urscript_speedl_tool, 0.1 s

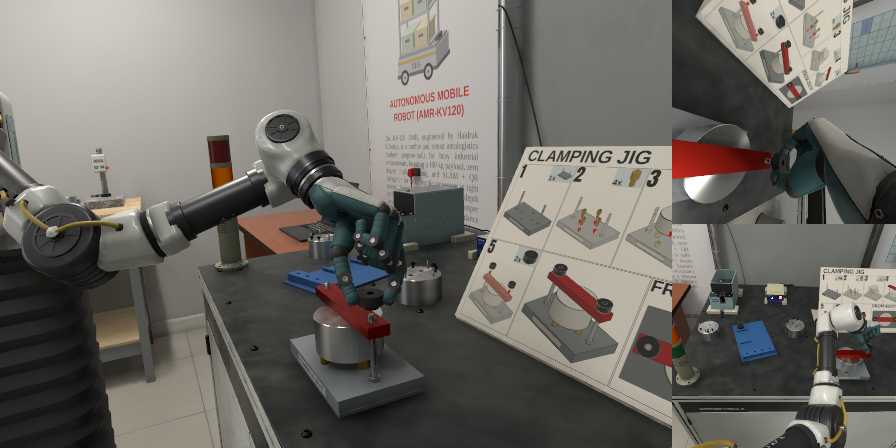R 28 175 487, -7 82 -57, 99 -1 -12, 13, tips 16 27 124, 16 66 125, 7 45 62, -10 43 56, -22 42 50. Base. Camera 282, -1 19 98, 100 6 0

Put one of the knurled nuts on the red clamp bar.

speedl(in_tool([0.008, 0.000, 0.012, 0.03, -0.05, -0.01]), a=5)
rq_move(255)
set_thumb([0.000, 0.000, 0.000])
set_index([0.000, 0.000, 0.000])
set_middle([0.000, 0.000, 0.000])
set_ring([0.000, 0.000, 0.000])
set_little([0.000, 0.000, 0.000])
set_base([0.000, 0.000, 0.00])
